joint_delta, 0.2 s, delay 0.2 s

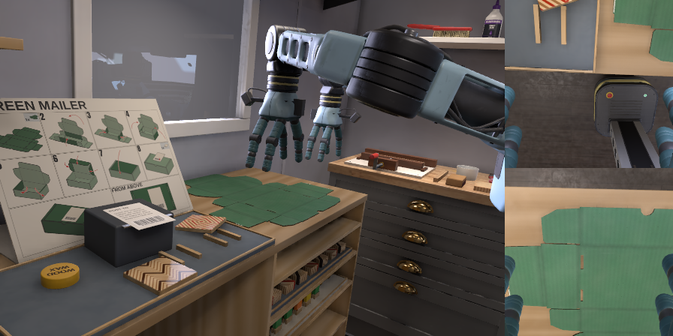R joints 96 23 -86 73 94 -98 -40, 550 -105 1030, 0 0 -100, 0 100 0, 112, tips 19 -66 131, 19 66 131, -19 66 131, -19 -66 131. L joints 111 53 -99 92 -77 98 -50, 499 267 1070, 0 0 -100, 0 -100 0, 112, tips 19 66 131, 19 -66 131, -19 -66 131, -19 66 131. Torso joints 691. Base. Camera 116 957 1226, 52 -82 -22, -83 -55 8

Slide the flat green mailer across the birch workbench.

R500500500501500500501500 L500501500501500500500500 B500505474
